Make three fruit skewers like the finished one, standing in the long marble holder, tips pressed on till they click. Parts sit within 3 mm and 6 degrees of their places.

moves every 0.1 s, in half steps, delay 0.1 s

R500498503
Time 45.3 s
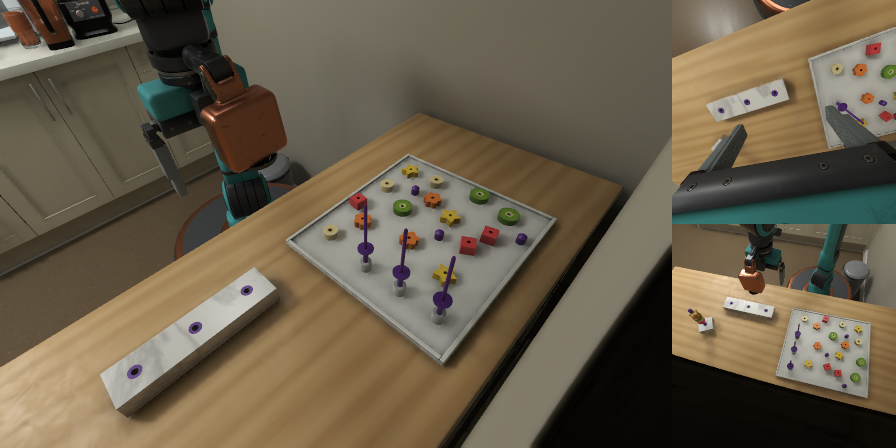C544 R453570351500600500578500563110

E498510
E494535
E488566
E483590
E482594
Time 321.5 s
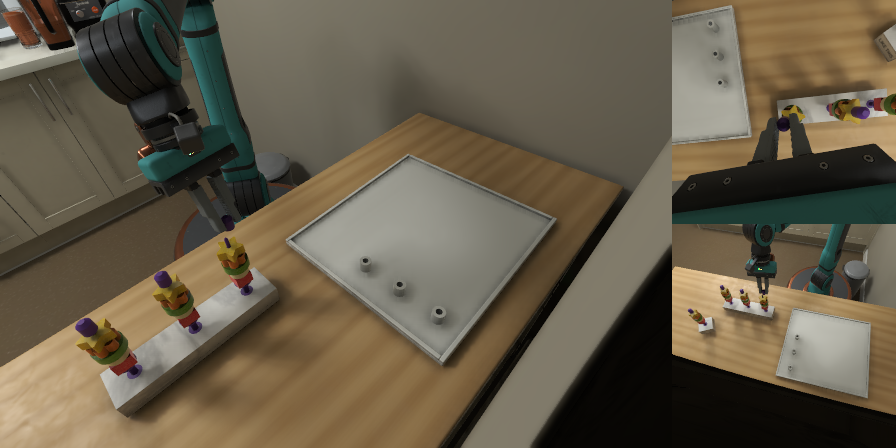C544 R450589344526594478436500423017

R493520495
R497522500
R498522501
R500522503
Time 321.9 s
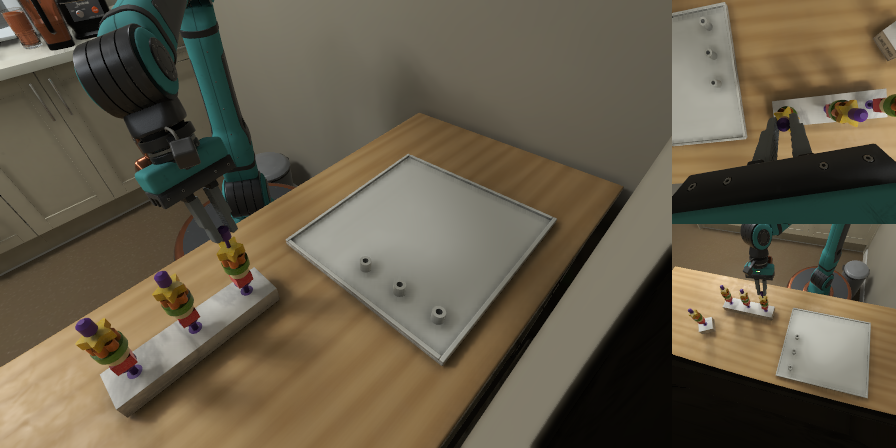C544 R449593343526594478436500423017

R500522503
R500522503
hold
R500514500
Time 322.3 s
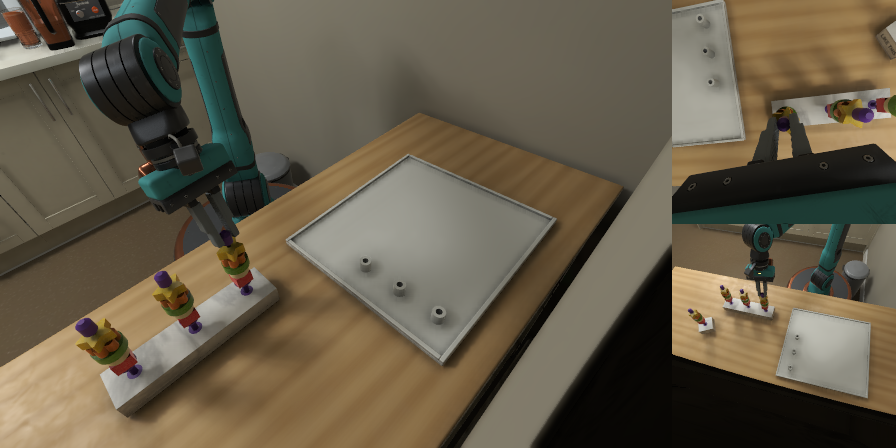C544 R449595343526594478436500423017

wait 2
R501498502
R501492502
R501490502
hold
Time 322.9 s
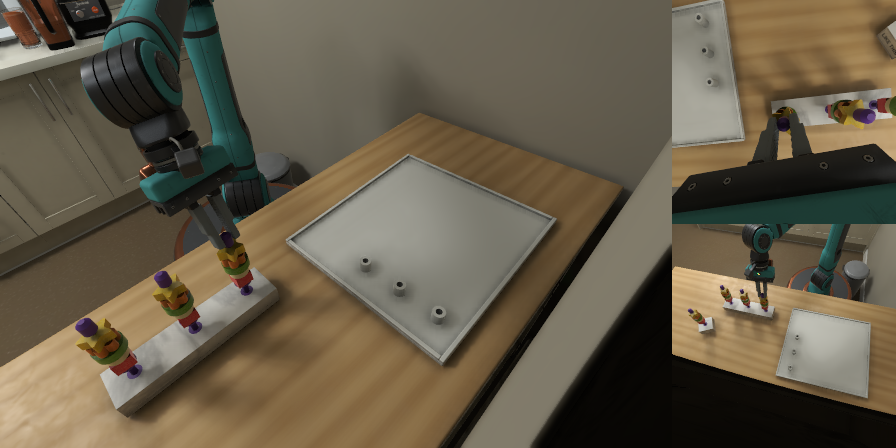C544 R449595343526594478436500423017

hold
hold
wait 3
R498500501
R498504501
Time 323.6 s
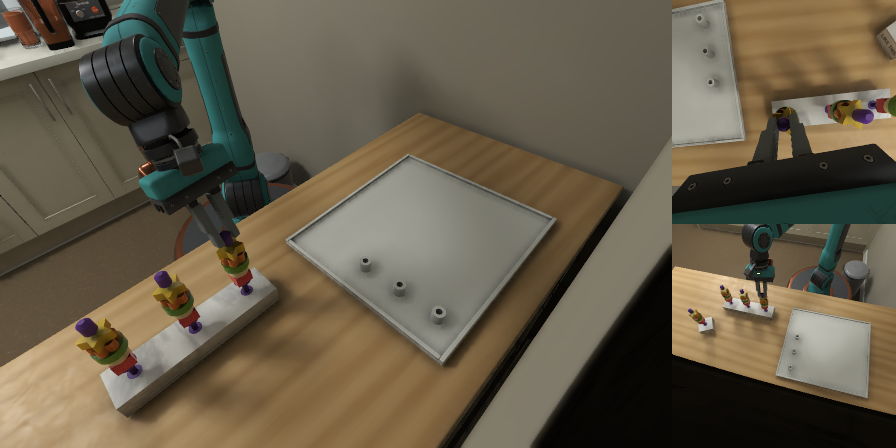C544 R449594343526594478436500423017

hold
R500502503
hold
hold
R500498503500500500518
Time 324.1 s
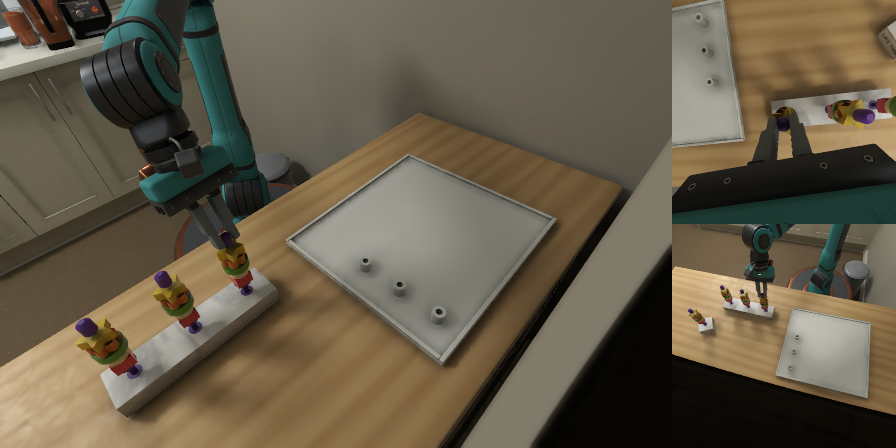C544 R449595343526594478436500423017

hold
hold
hold
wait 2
R498482504
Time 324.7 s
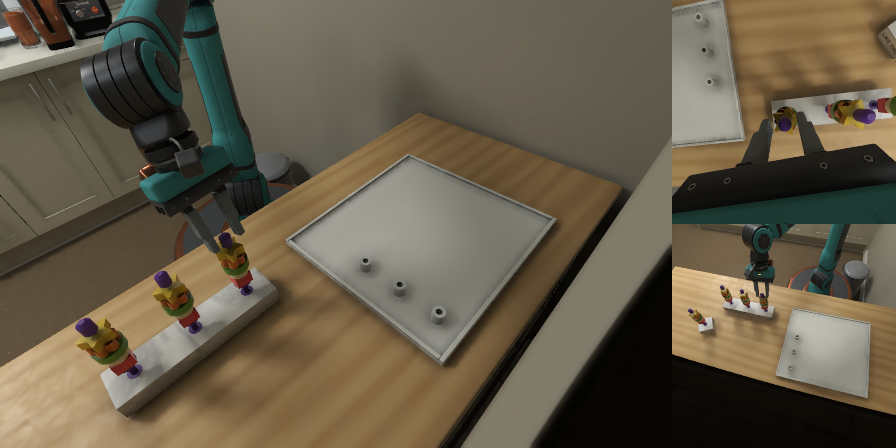C544 R449595343526594478436500423035

R495464507
R486440517
R475424529
R461416543
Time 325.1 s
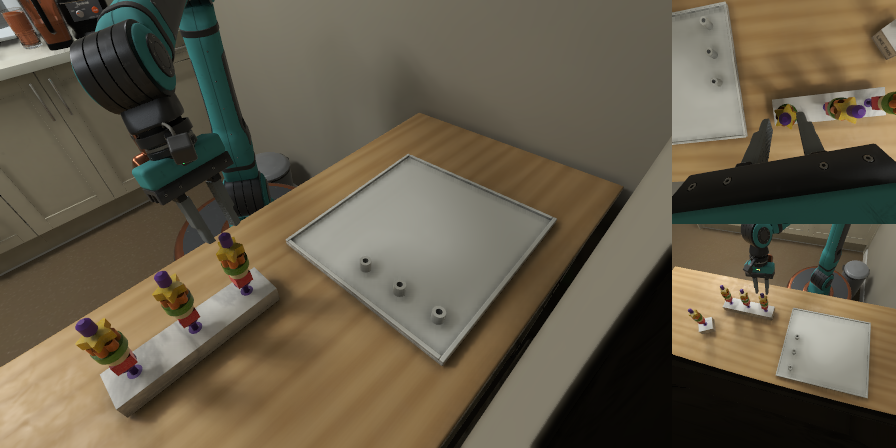C544 R447588345526594478436500423035

R451418554500500500535
R451434554
R458450546
R470470533
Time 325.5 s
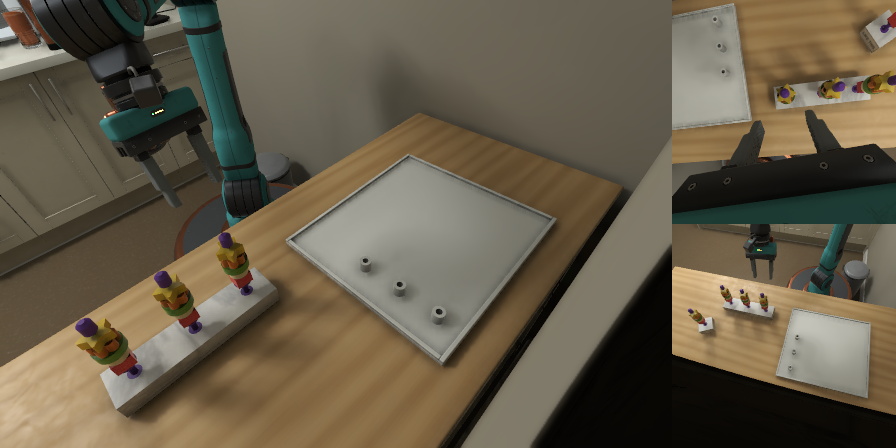C544 R439576353526594478436500423070

R480482522
R490490513
hold
hold
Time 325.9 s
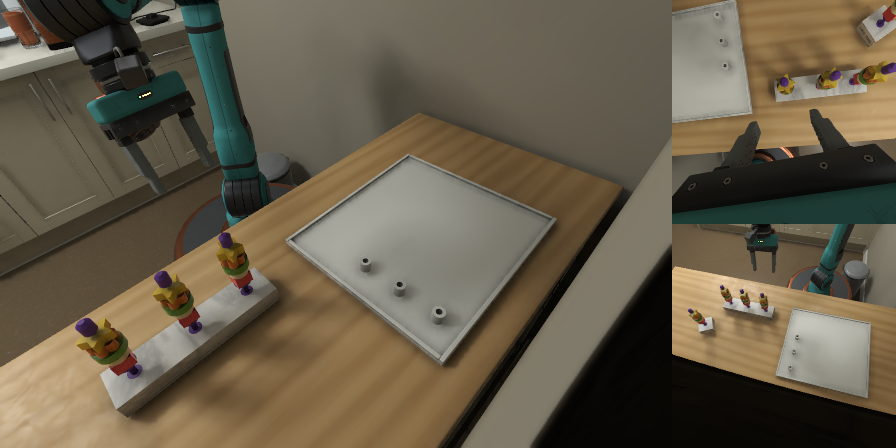C544 R437574356526594478436500423070

hold
hold
hold
hold
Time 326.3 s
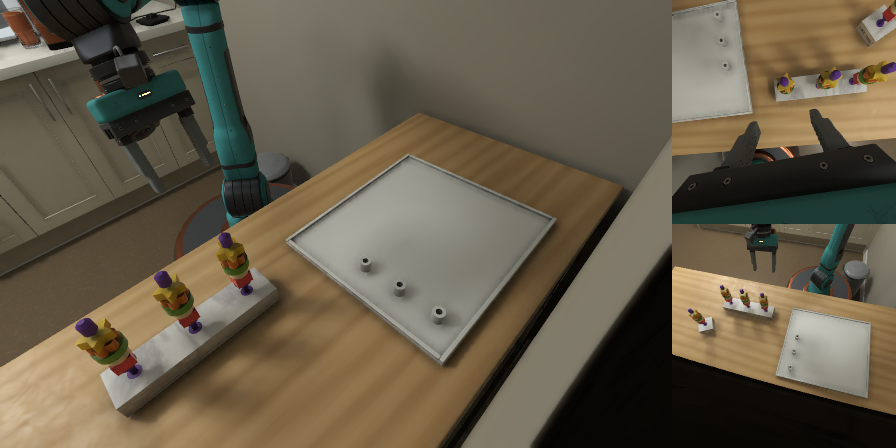C544 R437574356526594478436500423070

hold
hold
hold
hold
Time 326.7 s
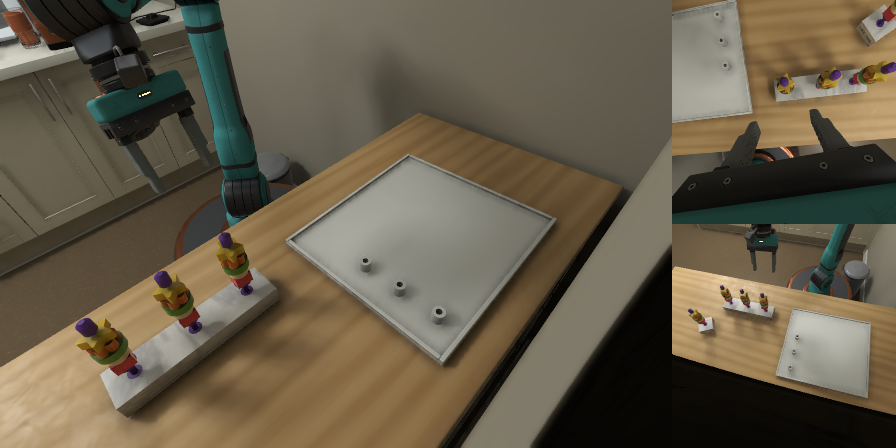C544 R437574356526594478436500423070

done
